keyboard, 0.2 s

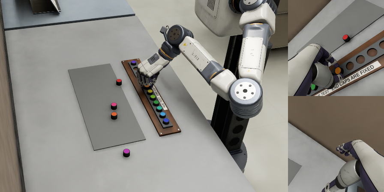R -223 550 1284, 0 100 0, -94 0 -33, 96, tips 15 -12 123, 21 106 124, 4 106 125, -13 107 122, -28 104 102. L 55 857 1110, 0 100 0, 94 0 33, 8, tips 16 -31 124, 16 -62 126, 6 -45 63, -10 -43 56, -22 -41 51. Camera 887, 3 63 77, 100 -5 0

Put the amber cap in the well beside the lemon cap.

L> f1 thumb -1 8 2 index -1 -7 2
